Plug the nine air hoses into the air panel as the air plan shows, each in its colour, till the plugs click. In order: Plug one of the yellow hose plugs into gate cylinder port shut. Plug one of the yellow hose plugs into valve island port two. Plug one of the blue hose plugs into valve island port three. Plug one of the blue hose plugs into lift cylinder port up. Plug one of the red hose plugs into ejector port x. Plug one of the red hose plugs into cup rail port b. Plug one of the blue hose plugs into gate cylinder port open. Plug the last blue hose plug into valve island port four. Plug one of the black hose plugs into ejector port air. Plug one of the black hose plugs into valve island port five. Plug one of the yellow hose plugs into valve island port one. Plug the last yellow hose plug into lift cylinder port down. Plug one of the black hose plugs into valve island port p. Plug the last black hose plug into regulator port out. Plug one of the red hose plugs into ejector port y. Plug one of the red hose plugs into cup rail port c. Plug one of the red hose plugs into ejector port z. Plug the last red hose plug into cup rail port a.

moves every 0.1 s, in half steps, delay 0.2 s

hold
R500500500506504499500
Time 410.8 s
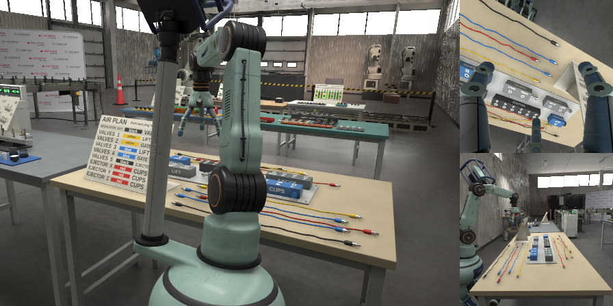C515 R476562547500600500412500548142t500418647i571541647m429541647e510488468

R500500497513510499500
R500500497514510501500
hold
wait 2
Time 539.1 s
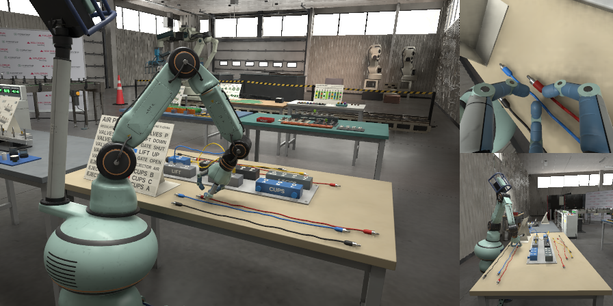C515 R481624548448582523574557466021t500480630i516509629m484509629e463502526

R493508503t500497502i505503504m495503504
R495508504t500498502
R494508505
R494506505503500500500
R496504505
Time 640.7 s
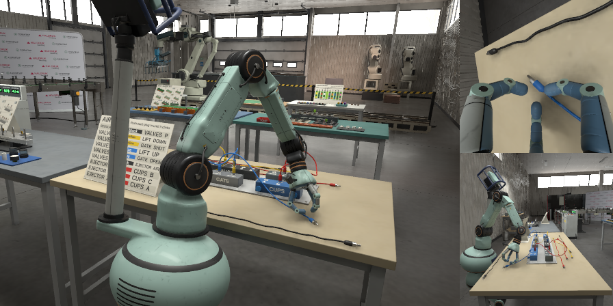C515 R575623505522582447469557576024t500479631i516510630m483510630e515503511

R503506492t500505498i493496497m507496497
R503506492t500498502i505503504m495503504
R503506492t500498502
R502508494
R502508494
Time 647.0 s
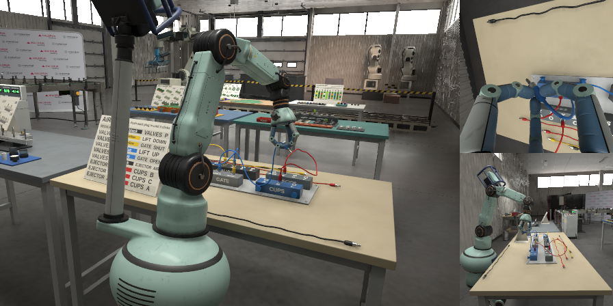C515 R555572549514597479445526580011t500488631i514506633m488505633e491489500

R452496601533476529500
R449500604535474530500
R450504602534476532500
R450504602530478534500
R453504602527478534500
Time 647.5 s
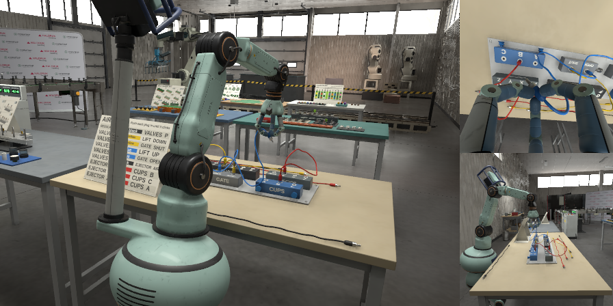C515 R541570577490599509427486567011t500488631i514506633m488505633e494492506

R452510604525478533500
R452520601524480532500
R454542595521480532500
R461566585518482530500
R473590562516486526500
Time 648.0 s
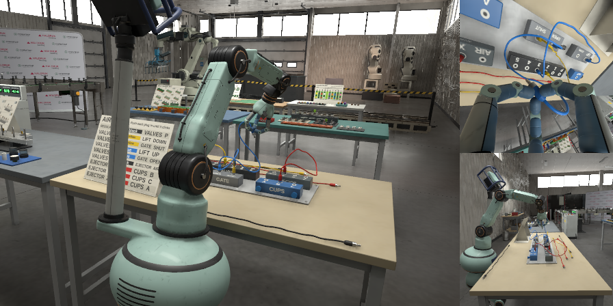C515 R526572605458587525425451544011t500488631i514506633m488505633e504504522

R483606540512490521500
R493602520506494512500
R499592509
R500572500
R501550498
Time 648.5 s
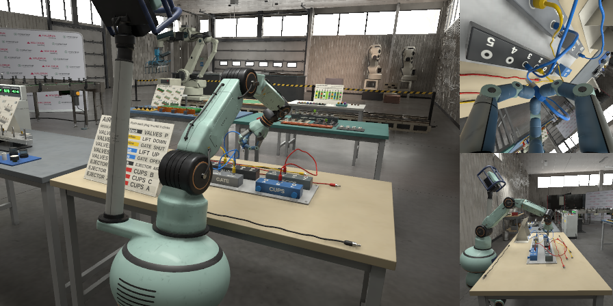C515 R520596617440576527431435531011t500488631i514506633m488505633e512518534

R501524498
Rt500504498i491496495m509497495
R500502500
hold
Ri490496494m510497494
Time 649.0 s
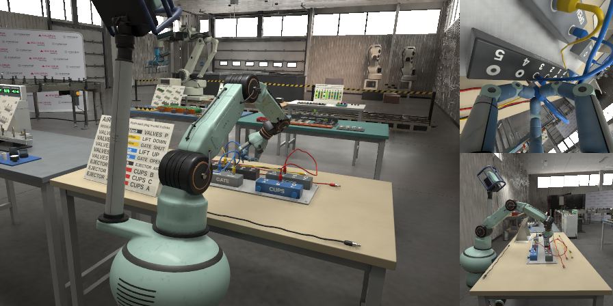C515 R520604617441576527431435531011t500489631i514506633m488505633e513521535

hold
hold
R504504498503500500500
R508510496
R511512495
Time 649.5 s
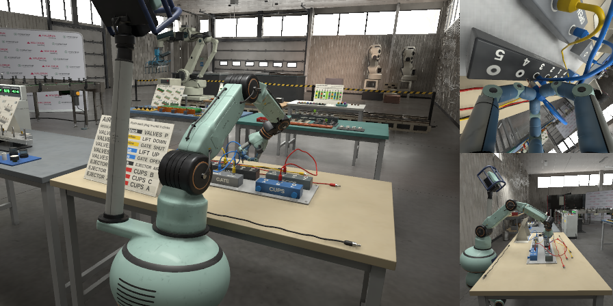C515 R520605617441576527431435531009t500491630i514506633m488504633e513521535

R512510497503500500500
R512510497
R510510497
R504506498
hold
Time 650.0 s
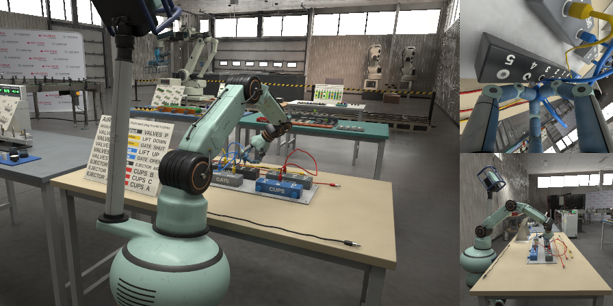C515 R523608616441575529431434530009t500491630i513506633m488504633e515522535

hold
hold
hold
hold
hold
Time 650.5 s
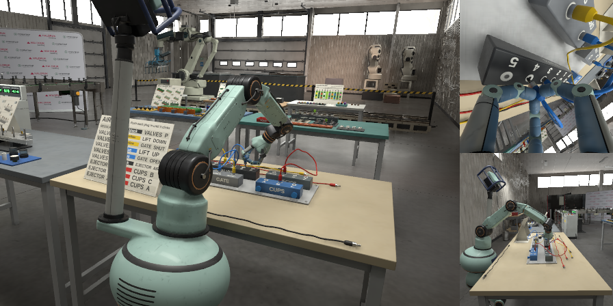C515 R524608616441575529431434530008t500491630i513506633m488504633e515522535

hold
hold
hold
R500500500503500500500
R497500500504500498500
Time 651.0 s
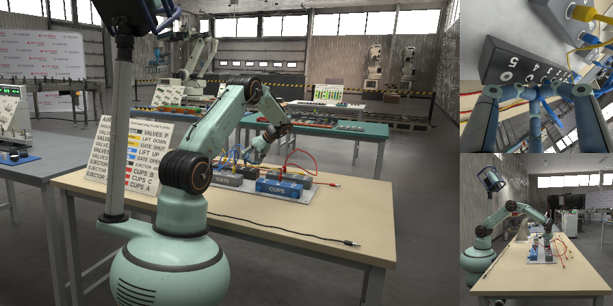C515 R523608616441575529431434530008t500491630i513506633m488504633e515522535

R494500501507500497500
R493502503507500497500
R493502503508500496500
R492502504508498496500
R490502503507498497500
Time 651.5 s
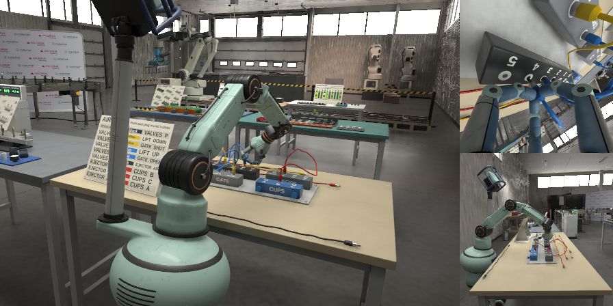C515 R522609617442575533429434526008t500491630i513506633m488503633e514520534

R494504501504500498500
R500504500
R500504500
R500504500
R500504500
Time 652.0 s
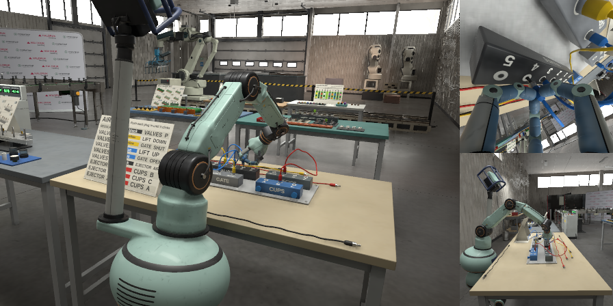C515 R521609617444575535428435523008t500491630i513506633m488503633e513519534

R500504500
R500506500
R500508500
R500500500
Ri491495494
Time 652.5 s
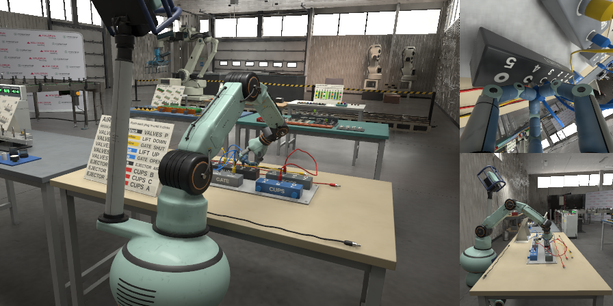C515 R521610617444575535428435523008t500491629i513506633m488503633e513519534

R500498500
hold
Rm511499494
hold
hold
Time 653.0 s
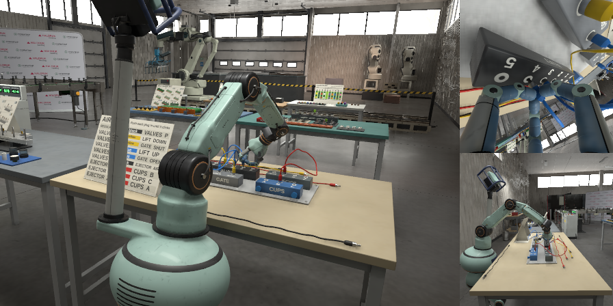C515 R521610617444575535428435523008t500491629i513506633m487503633e513519534

R503502500
R504502498
R504504498
R501508498
R500510500
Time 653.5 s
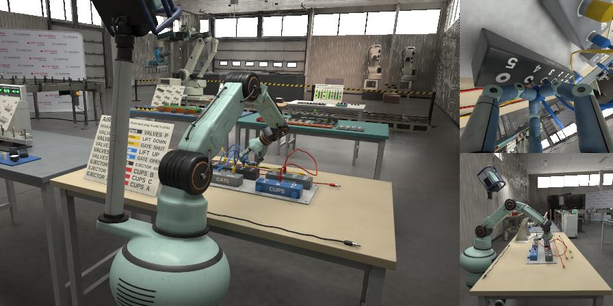C515 R522610617444575535428435523008t500491630i513506634m487503634e513519534

R500510500
R500510500
R500512500
R500512500t500500501
R499510502m512500493
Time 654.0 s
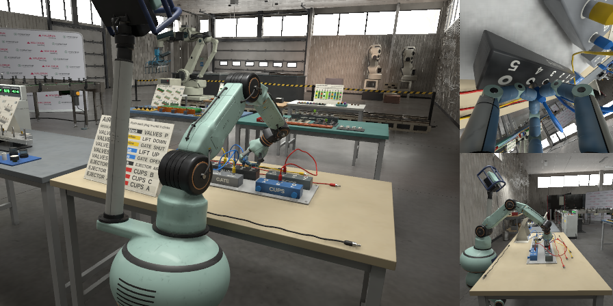C515 R522612617444575536428435523008t500492629i513507634m487503634e514520534

hold
Ri491494493
R498508499
hold
hold
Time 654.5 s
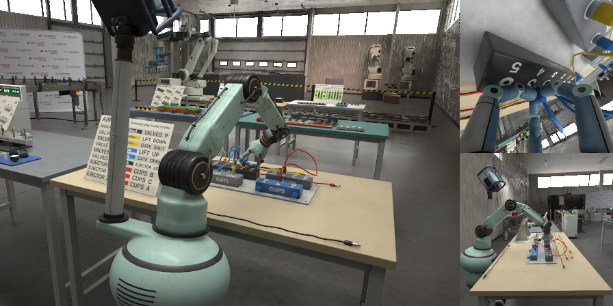C515 R522612617444575536428435523008t500492630i514507634m488504633e514520534

hold
hold
R500500500
hold
hold
hold
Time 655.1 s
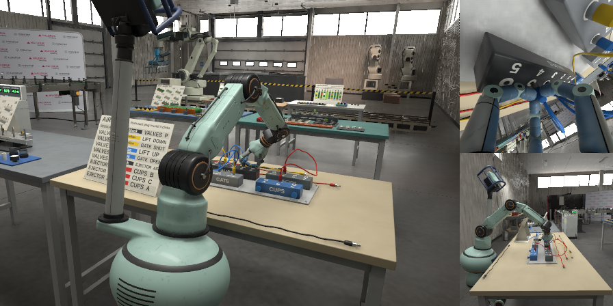C515 R522612617444575535428435523008t500491630i514507634m488504633e514520534

R499502502i494497496m507499496
R499504502i499499499m501500499
Rt500498500i501501500m498501500
R498504499t500495500i503502500m496502500
Rt500491501i507504500m493505500
R500502500t500491502i505504500m493506500
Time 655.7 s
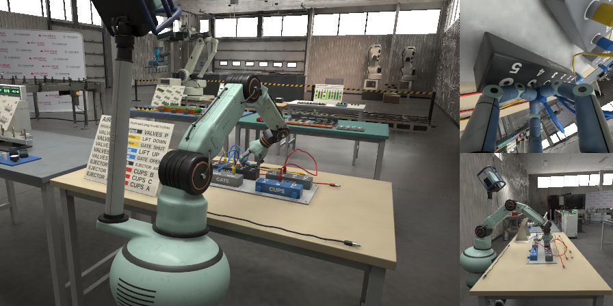C515 R522613617444575535428435523010t500490630i514507633m487504633e514520535

Rt500490503i502502499m497504499
Rt500490504
Rt500489505m501501500
Rt500489505i499500500
Rt500488505
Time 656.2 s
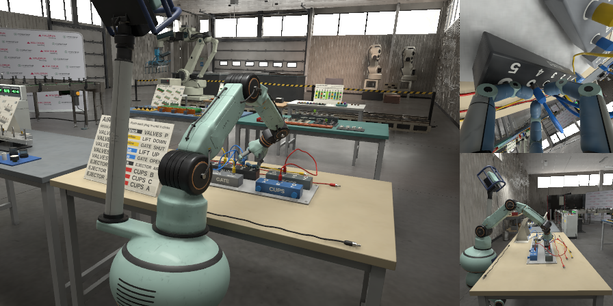C515 R521612617444575535427435523023t500484629i519510633m481510632e514520534

R503506500t500488506
R503506500496500495500t500488506
R500506500487500481500t500488506
R497504500476500468500
R494500501474500461500
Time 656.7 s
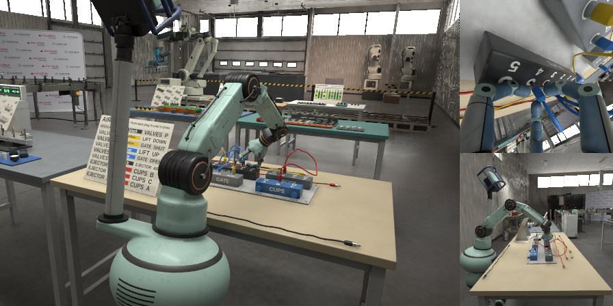C515 R522612617448579533424439525025t500480632i518510633m482510633e511518534

R496498502475500460500
R496494502475500460500t500505498
R493494503473500458500t500508497
R493494503475500460500t500508497
R496494502479500465500
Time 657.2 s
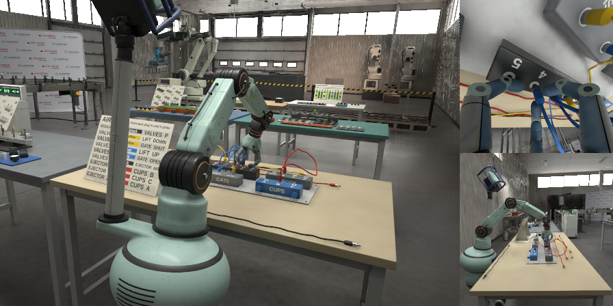C515 R522612616480597512409477535030t500473635i518510633m482510633e501515537

R498496503488500479500t500502499
hold
hold
hold
Rt500503500i497498500m503498500
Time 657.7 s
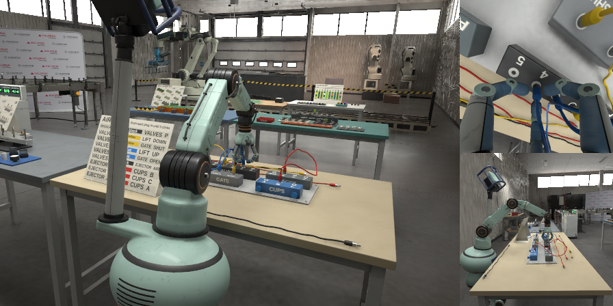C515 R521611616500600500407500536026t500479633i518510633m482510633e496516540

Rt500505500i496497500m505497500
Ri496497500
Rt500504500i495497500m505497500
Rt500504500i495498500m505497500
Rt500504500i495498500m503499500
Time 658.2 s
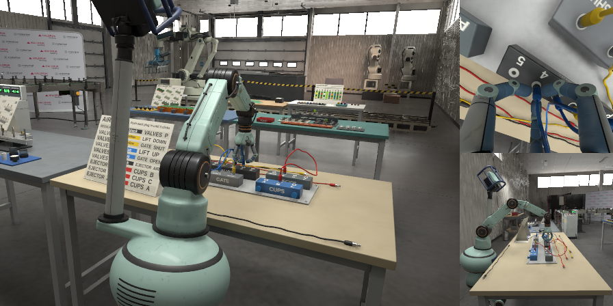C515 R521611616500600500407500536016t500484633i514508633m486508633e496516540

Rt500504500i499500500m500501500
Rt500502498i496498497m505498497
Rt500507494i488493491m513493491
Rt500510492i484491487m517490487
Ri485491488m516491488
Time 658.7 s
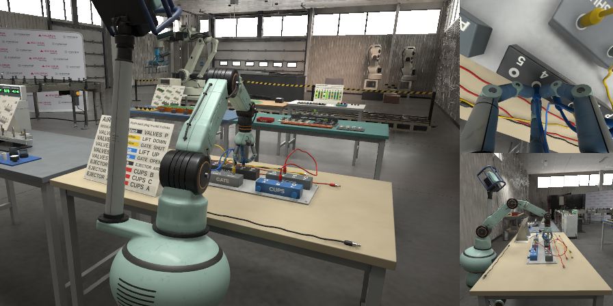C515 R521611616500600500407500536011t500488633i512507633m488507633e496516540

hold
Rt500510493i485492488m516491488
R501502498i484491488m517491487
R501508498t500511493
R501512498t500511492i483491486m518490486
R500516500t500513491i481490484m520489484
R500520500t500513490i480489483m520489483
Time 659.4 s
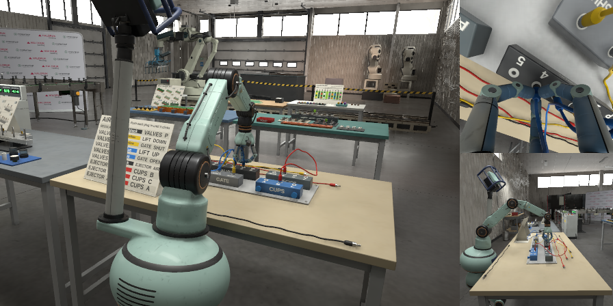C515 R521612616500600500407500536009t500488632i511506632m488506633e497517540

R501522498
R501526498i481489484
R500528500
hold
R501522498
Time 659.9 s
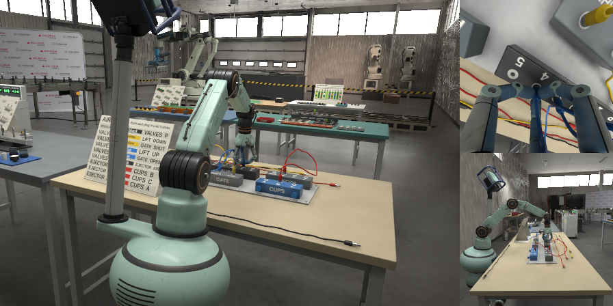C515 R521614616500600501407500536009t500488631i511506632m488506632e497517540

hold
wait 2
R500518500
R500516500t500510493i484491488m517491487
R500514500t500500498i496498495m505498495
R500512500t500490502i507505500m493505500
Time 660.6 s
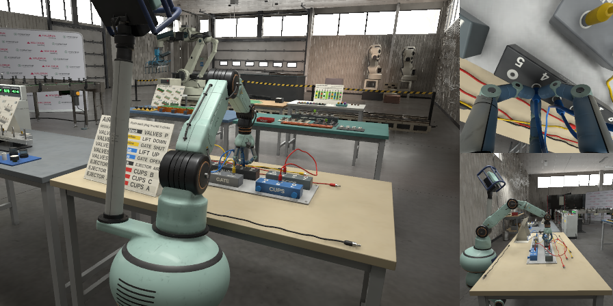C515 R521614616500600501407500536009t500488631i511506632m488506632e497517540

R501508498t500487503i511507501m490507501
R501500498t500487503i512508503m489508502
R500480500t500494501i507504502m493504502
R497462500t500499500i502501501m498501501
R498442499t500501499
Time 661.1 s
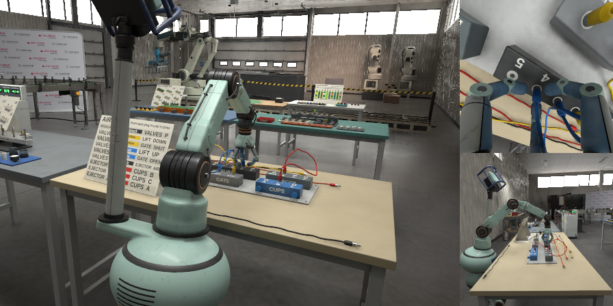C515 R521613616500600500407500536035t500474633i522513632m478513632e497517540

R500426500500502500500
R500410500500514497500
R497404498496530495500
R491414491495546494500m501500499
R489430487491560491500
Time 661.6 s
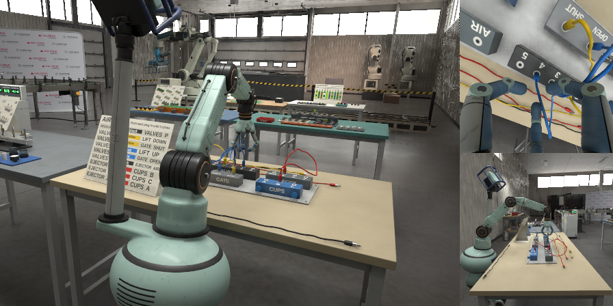C515 R521592616502600499411502546034t500475632i522512633m478512633e494511535

R485442484490566490500
R481450479490566490500
R477458471490566493500
R475466467488568496500
R471474464487566498500
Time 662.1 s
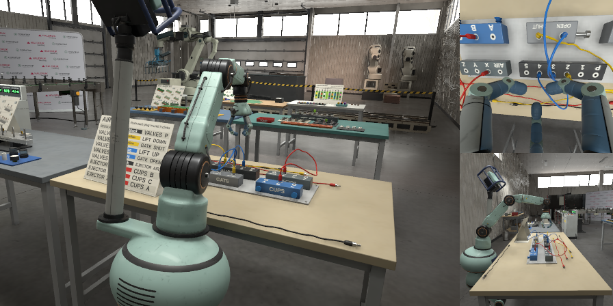C515 R516576610507599488454513588033t500475632i522512633m479512632e491508533

R469480460487566498500
R466486455486568499500
R462492450486566502500
R462496450488558503500
R467500454490548503500
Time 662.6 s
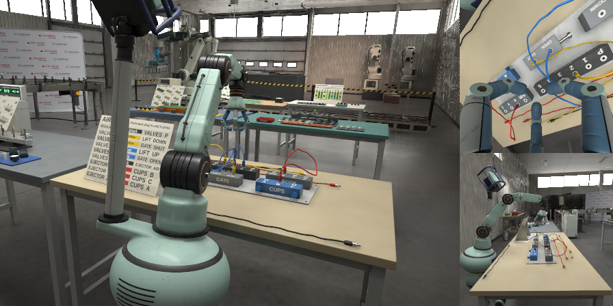C515 R507571598496597475515525596033t500475632i522512633m479512632e489505529

R478500472493528503500
hold
R500502500
R500502500500500500500
hold
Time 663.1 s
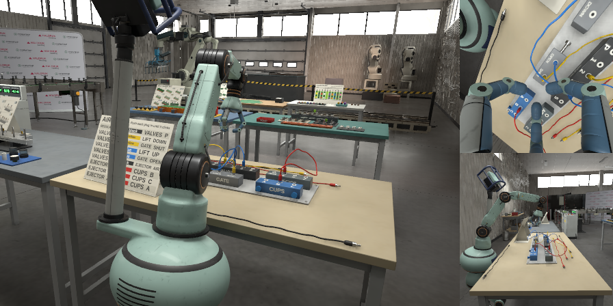C515 R502571592489595472535530589033t500475632i522512633m479512632e489502525

hold
B499500500
B492498500
B480494500
B465491500
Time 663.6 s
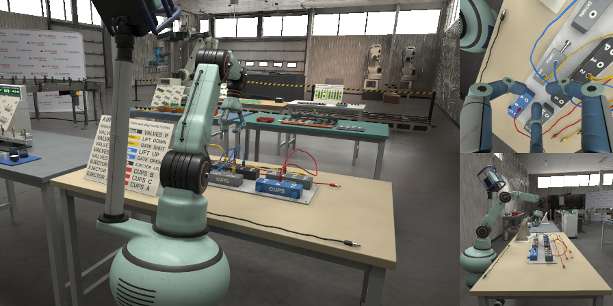C515 R502571591489595472535530589033t500475632i522512633m479512632e488502524

B453488500
B446486500
R500498497 B444485500
B446486500
B451487500
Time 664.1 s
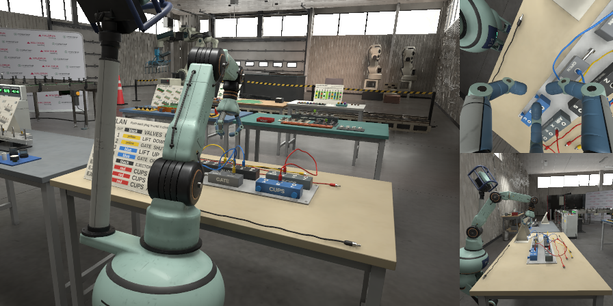C515 R498570565489595472535530589033t500475632i522512633m479512632e484502499

B462490500
B475493500
B490497499
hold
hold
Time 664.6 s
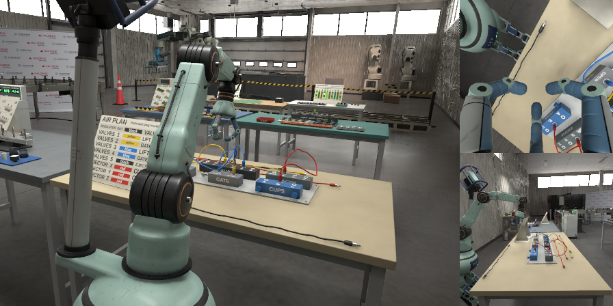C515 R495570546489596473535530589033t500475632i522512633m479512632e481501480

hold
hold
hold
hold
R484500478497516500500
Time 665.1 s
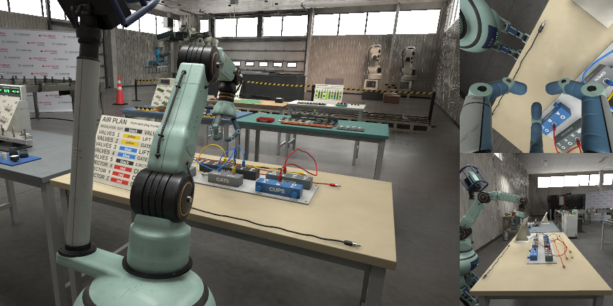C515 R495571547489595472535530589033t500475632i522512633m479512632e481502481

R464500454493534503500
R453504439492552504500
R450510436490564507500
R452520443490568510500
R454530452492568511500
